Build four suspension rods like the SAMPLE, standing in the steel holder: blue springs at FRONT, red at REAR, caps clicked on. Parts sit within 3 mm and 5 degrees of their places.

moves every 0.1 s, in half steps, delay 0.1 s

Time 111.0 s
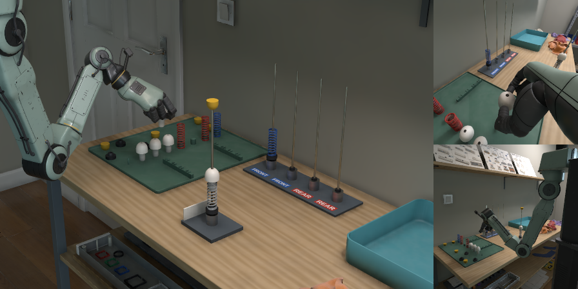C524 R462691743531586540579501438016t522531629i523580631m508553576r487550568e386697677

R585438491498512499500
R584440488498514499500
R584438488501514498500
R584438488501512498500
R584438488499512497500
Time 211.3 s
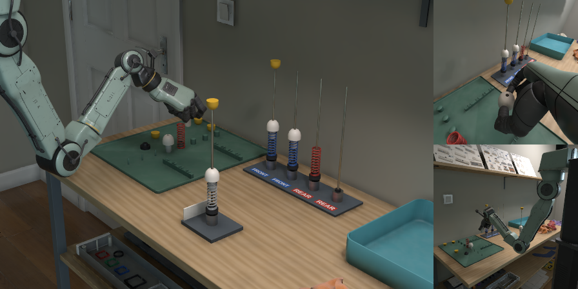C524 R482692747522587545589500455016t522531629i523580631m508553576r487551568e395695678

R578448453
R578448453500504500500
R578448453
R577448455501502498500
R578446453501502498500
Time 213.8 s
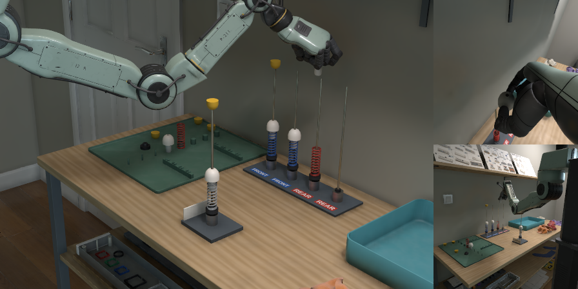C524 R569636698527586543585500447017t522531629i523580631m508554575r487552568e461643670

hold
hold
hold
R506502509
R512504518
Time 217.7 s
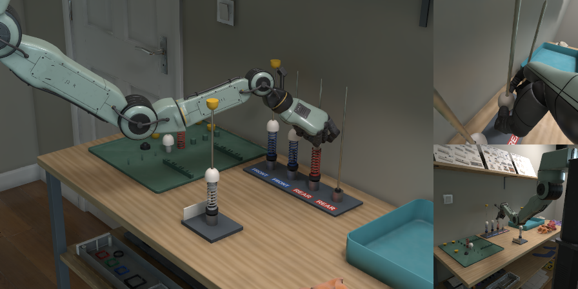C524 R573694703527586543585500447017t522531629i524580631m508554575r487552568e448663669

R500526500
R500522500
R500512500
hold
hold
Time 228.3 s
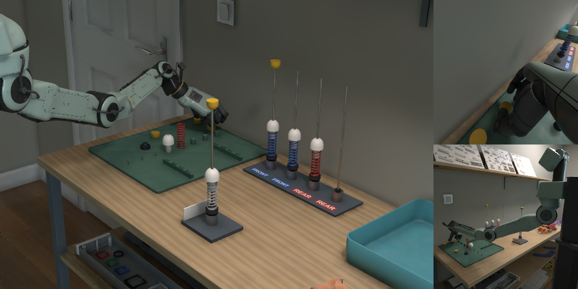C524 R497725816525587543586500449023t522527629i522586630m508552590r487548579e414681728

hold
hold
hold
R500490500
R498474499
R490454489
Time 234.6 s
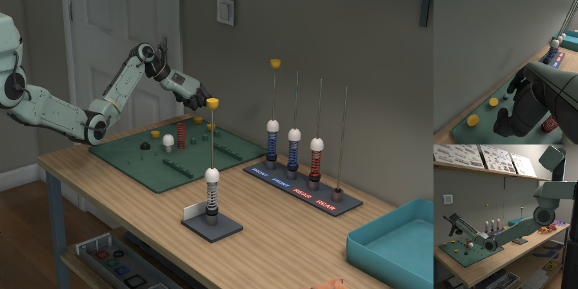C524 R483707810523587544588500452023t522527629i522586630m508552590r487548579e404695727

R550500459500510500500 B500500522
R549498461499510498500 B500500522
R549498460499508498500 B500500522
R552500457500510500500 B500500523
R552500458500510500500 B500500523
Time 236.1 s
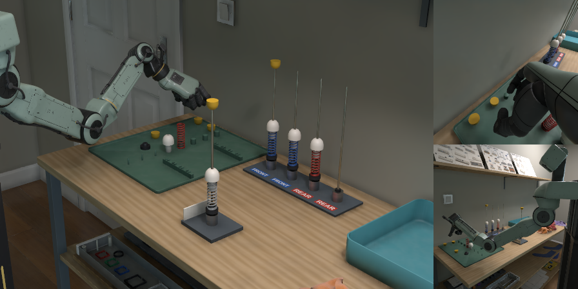C524 R482707811523587544588500453023t522527629i522586630m508552590r487548579e401694729

R555500454500510500500 B500500525
R556500455499510498500 B500500525
R557500455500510498500 B500500524
R557500454500510500500 B500500525
R557500453500510500500 B500500525
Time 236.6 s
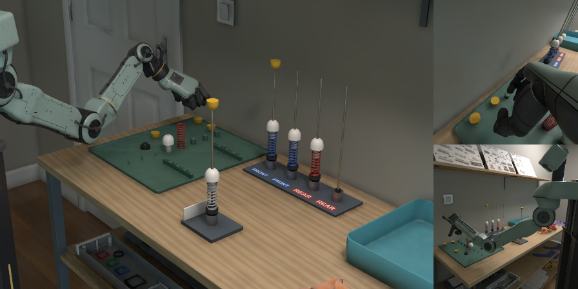C524 R482707811524587544588500453023t522527629i522586630m508552590r487548579e400694729

R556498454500510500500 B500500525
R557498454500510500500 B500500525
R558500455500510500500 B500500525
R556500454500510498500 B500500525
R557498453500510498500 B500500525
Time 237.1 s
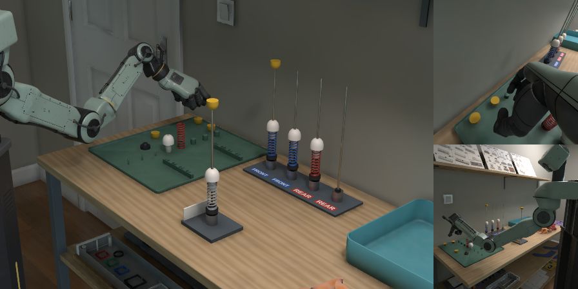C524 R481707811523587544588500453023t522527629i522586630m508552590r487548579e399694729

R558500452500510500500 B500500525
R559500454500510500500 B500500525
R558500455500510500500 B500500525
R556500454500510500500 B500500525
R557500453498510500500 B500500524
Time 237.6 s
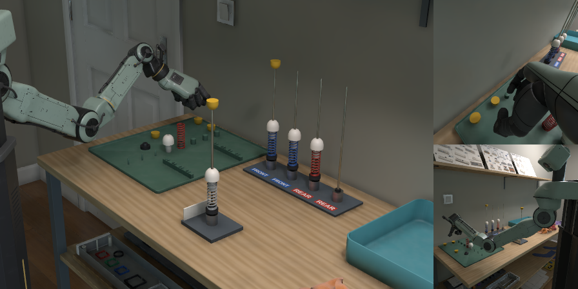C524 R481707812523587544589500453023t522527629i522586630m508552590r487548579e398693729

R558500452498512500500 B500500524
R557500453500512498500 B500500524
R554500456500510498500 B500500525
R555500455500510500500 B500500525
R556498454500510500500 B500500524
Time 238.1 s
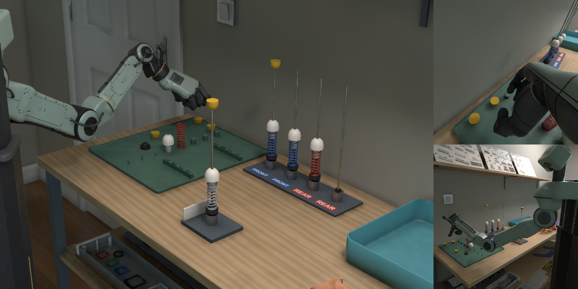C524 R482707811524587544588500453023t522527629i522586630m508552590r487548579e397692730

R557498453500510500500 B500500523
R556500454500510500500 B500500524
R554500457500510500500 B500500524
R553498458500510498500 B500500523
R554498457500510498500 B500500523
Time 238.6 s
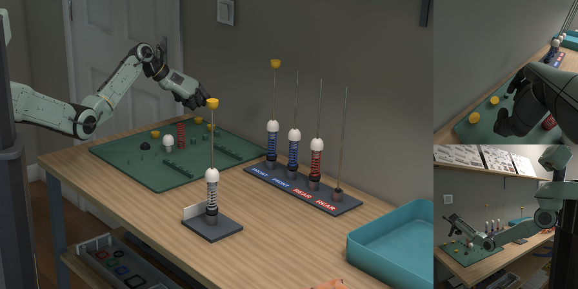C524 R481707811523587544588500453023t522527629i522586630m508552590r487548579e397691730

R553500455500508500500 B500500523
R552500458500508500500 B500500523
R553500457500510500500 B500500523
R552500457500510500500 B500500522
R551500458498510499500 B500500522
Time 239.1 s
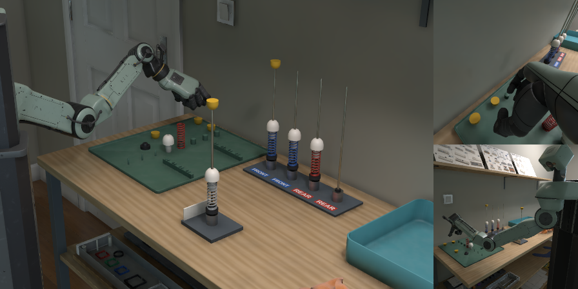C524 R482707811523587544588500453023t522527629i522586630m508552590r487548579e396690729

R551500459498510499500 B500500522
R550500461500508500500 B500500521
R551498460501508498500 B500500521
R550498458501510498500 B500500521
R548498460500510500500 B500500520
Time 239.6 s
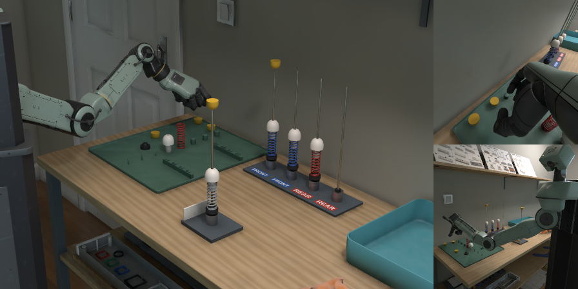C524 R482707811523587544588500453023t522527629i522586630m508552590r487548579e395689729

R547500462500508500500 B500500520
R545500462500508500500 B500500520
R546500463500508500500 B500500520
R546498464500508500500 B500500519
R546500462500508500500 B500500519
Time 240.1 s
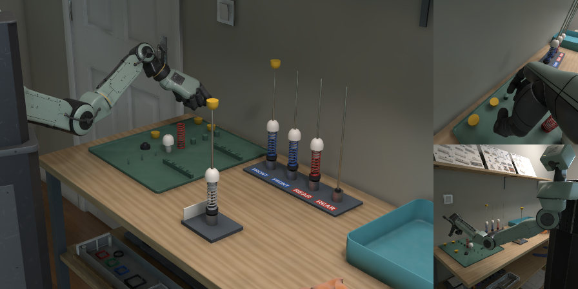C524 R482707811523587544588500453023t522527629i522586630m508552590r487548579e395687729

R544500463500508500500 B500500518
R542500465498508499500 B500500518
R541500467498508499500 B500500518
R540498467501508498500 B500500517
R541498467501506498500 B500500517
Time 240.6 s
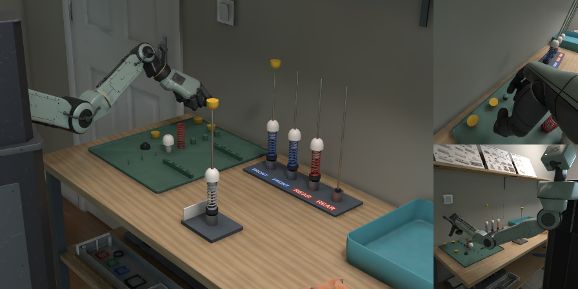C524 R483707810524587543588500452023t522527629i522586630m508552590r487548579e395685729

R540500465500506500500 B500500516
R537500468500508500500 B500500516
R537500469500508500500 B500500516
R537500471500506500500 B500500515
R535500470500506500500 B500500514
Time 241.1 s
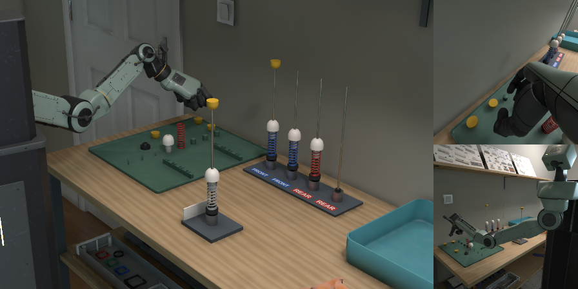C524 R483707810524587543588500452023t522527629i522586630m508552590r487548579e394684729

R535500472500506500500 B500500514
R532498473500506500500 B500500514
R533498472500506500500 B500500513
R532498476500506500500 B500500513
R530500475500506500500 B500500512
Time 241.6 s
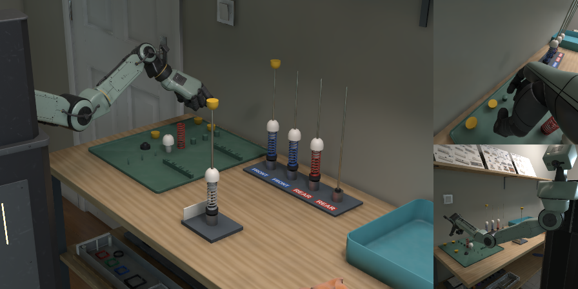C524 R484707809524587543588500452023t522527629i522586630m508552590r487548579e394683728

R528500476 B500500512
R528500476500504500500 B500500511
R527498478500506500500 B500500511
R526500479498506499500 B500500510
R523500480498504499500 B500500510
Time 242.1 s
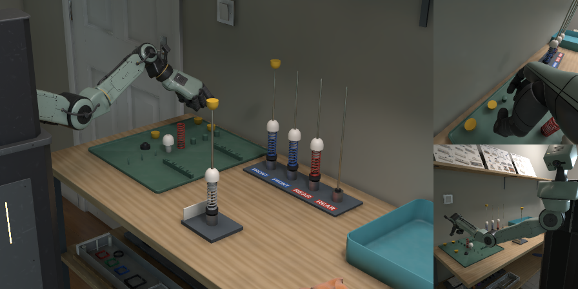C524 R485707809524587543587500451023t522527629i522586630m508552590r487548579e395682728

R523500480500504500500 B500500509
R523500480500504500500 B500500509
R521500481500504500500 B500500508
R518498484501504498500 B500500507
R517498486 B500500507
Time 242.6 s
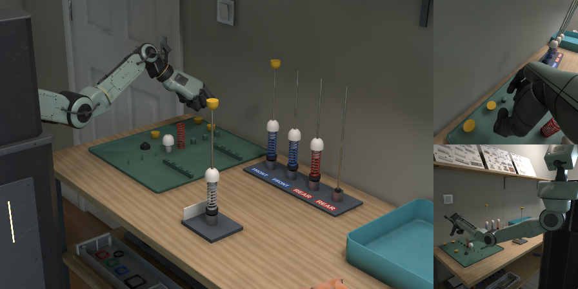C524 R485707808524587543587500451023t522527629i522586630m508552590r487548579e395681728

R517500486500502500500 B500500507
R517500486500504500500 B500500506
R516500487500504500500 B500500505
R512498489 B500500505
R511498491500502500500 B500500504
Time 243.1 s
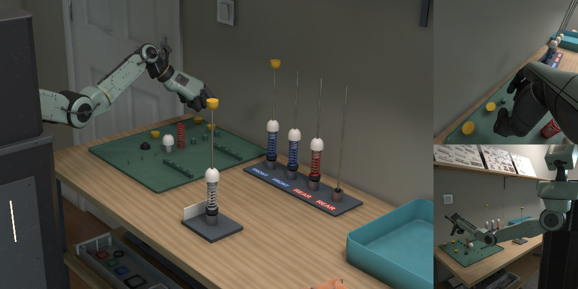C524 R486707808525587543587500450023t522527629i522586630m508552590r487548579e395680727

R511500491 B500500504
R511500491500502500500 B500500503
R508500491 B500500503
R507498493500502500500
R504500496 B500500501
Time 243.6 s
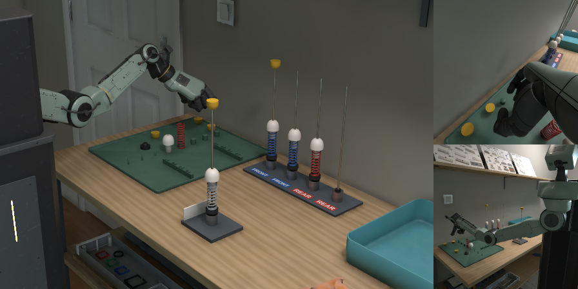C524 R487707807525587543587500450023t522527629i522586630m508552590r487548579e395680727

R504500496
R508500494
R510498492500502500500 B501500500
R508498491 B502500500
R505500491 B504500500
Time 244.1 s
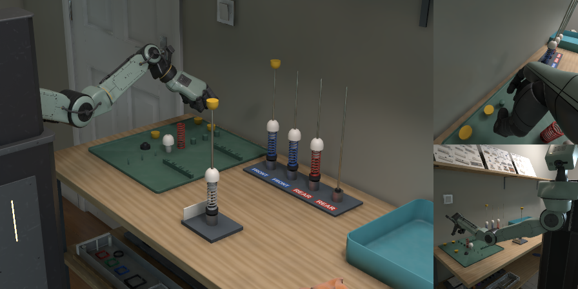C524 R488707806525587543587500450023t522527629i522586630m508552590r487548579e396679727

R507500490 B506500500
R508500488 B508500500
R511500485 B509500500
R512500484 B510500500
R513498482 B511500500
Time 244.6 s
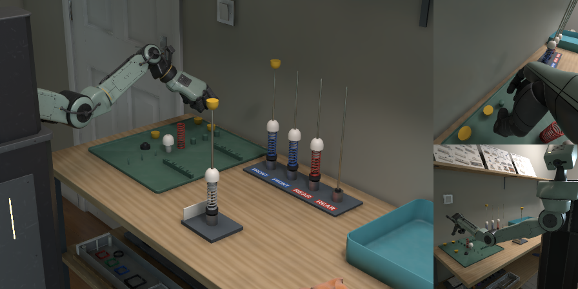C524 R489707806525587543586500449023t522527629i522586630m508552590r487548579e395681728

R515500481 B512500500
R516500479 B513500500
R517500478 B514500500
R519500476 B515500500
R519500476 B516500500
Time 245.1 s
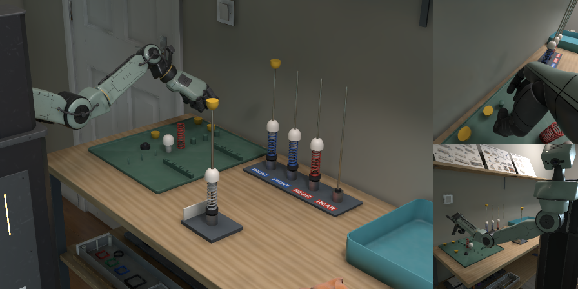C524 R489707806525587543586500449023t522527629i522586630m508552590r487548579e392682730

R520500475 B516500500
R520498475 B516500500
R519498474 B516500500
R519500474 B516500500
R519502476 B515500500
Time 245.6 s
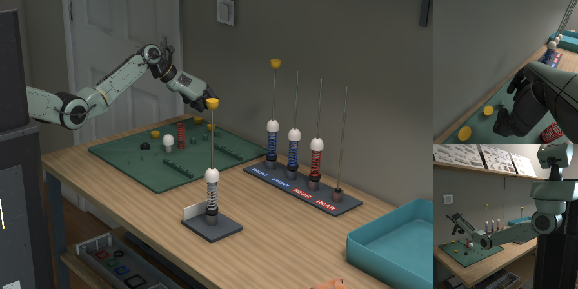C524 R489707806525587543586500449023t522527629i522586630m508552590r487548579e390684733

R517500478 B515500500
R517498478 B514500500
R516498479 B513500500
R515500481 B512500500
R513500482 B511500500
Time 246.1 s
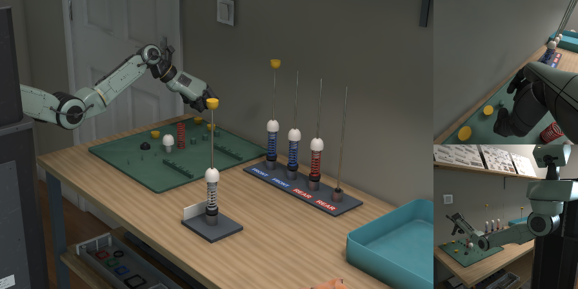C524 R489707806525587543586500449023t522527629i522586630m508552590r487548579e387685736

R512500484 B510500500
R509500487 B509500500
R508500488 B507500500
R507498493 B505500500
R505498494 B504500500
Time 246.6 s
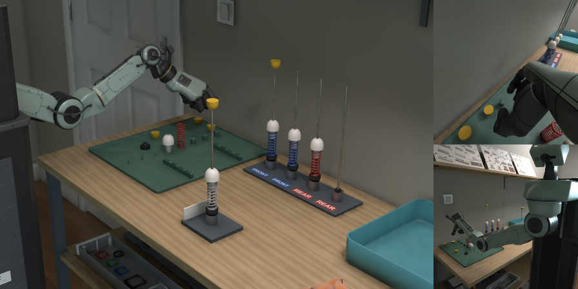C524 R488707806525587543586500449023t522527629i522586630m508552590r487548579e385686738

hold
hold
hold
R497500500 B500500499
R499500501 B500500498
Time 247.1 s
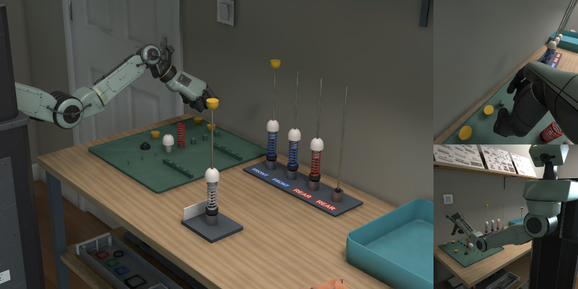C524 R488707806525587543586500449023t522527629i522586630m508552590r487548579e385685739

B500500497
R497498503 B500500497
R494500503500498500500 B500500496
R495500506 B500500496
R493500507 B500500495
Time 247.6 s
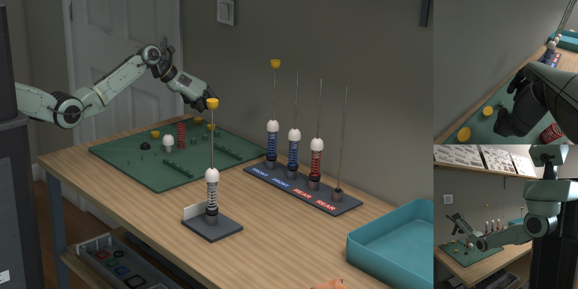C524 R489707805525587542586500449023t522527629i522586630m508552590r487548579e385686738

R491498510500498500500 B500500494
R491500511 B500500494
R491500511500498500500 B500500493
R488498514500498500500 B500500493
R486498514500496500500 B500500492
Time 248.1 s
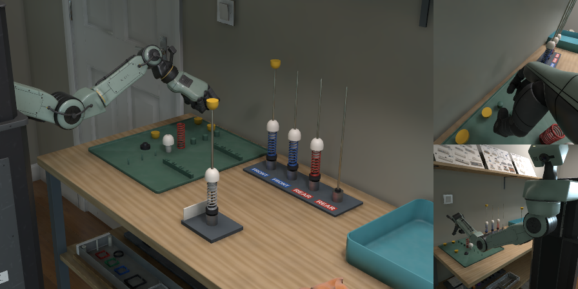C524 R490707804526587542586500448023t522527629i522586630m508552590r487548579e386686738

R484498516 B500500492
R487500515500498500500 B500500491
R486500517500496500500 B500500490
R484500520500496500500 B500500489
R481500521500496500500 B500500489
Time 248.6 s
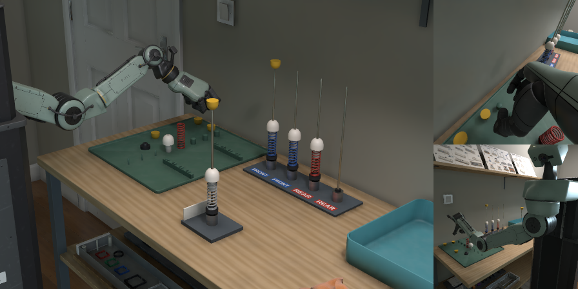C524 R491707803526587542585500448023t522527629i522586630m508552590r487548579e387686738

R480500522500496500500 B500500489
R479500524500496500500 B500500488
R478500526500496500500 B500500488
R477500525500494500500 B500500487
R477500525500494500500 B500500487
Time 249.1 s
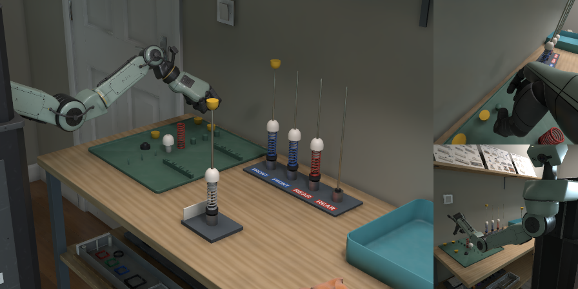C524 R491707803526587542585500447023t522527629i522586630m508552590r487548579e387687738

R477500525500496500500 B500500486
R475500529502496501500 B500500485
R474500531502494501500 B500500485
R472498532500494500500 B500500485
R471498534500494500500 B500500484
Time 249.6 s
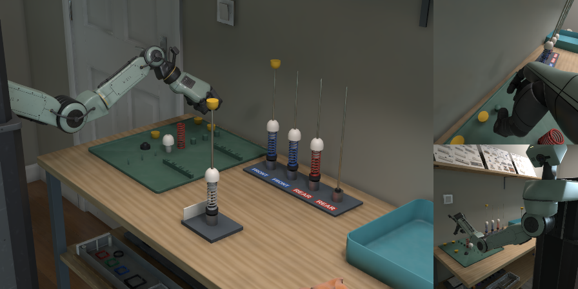C524 R492707802526587542585500447023t522527629i522586630m508552590r487548579e388688738

R472500534500494500500 B500500483
R470500533500494500500 B500500483
R470500536500492500500 B500500483
R469500538500492500500 B500500482
R467500539500494500500 B500500481
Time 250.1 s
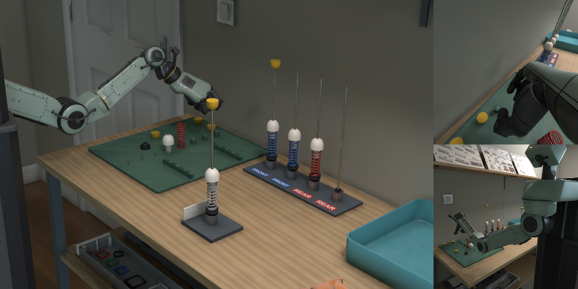C524 R493707801527587542585500447023t522527629i522586630m508552590r487548579e388690738

R466500538500494500500 B500500481
R465500541500492500500 B500500481
R466498541500492500500 B500500481
R465498541500492500500 B500500480
R463500542500492500500 B500500480
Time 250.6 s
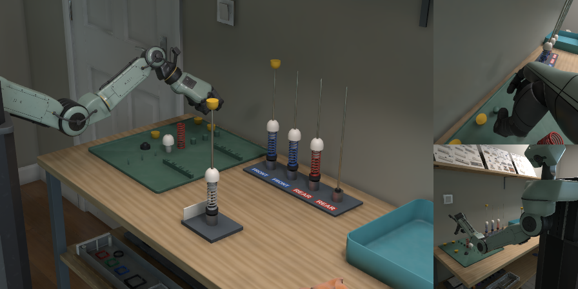C524 R493707800527587541584499446023t522527629i522586630m508552590r487548579e389691738

R464500543502492501500 B500500479
R463500545502492501500 B500500479
R462500545500492500500 B500500479
R460500547500490500500 B500500478
R459500547500490500500 B500500478
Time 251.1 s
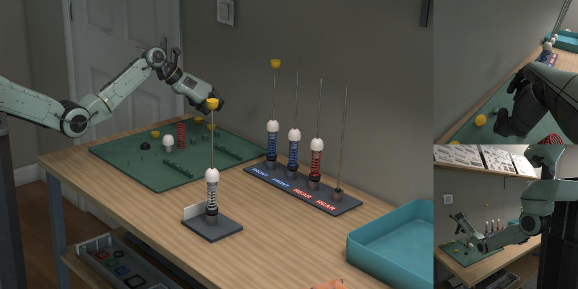C524 R494707800527587542584500446023t522527629i522586630m508552590r487548579e390692738

R461500546500492500500 B500500478
R459500548499492502500 B500500478
R457498550499492502500 B500500477
R458498550500490500500 B500500477
R460500549500490500500 B500500477
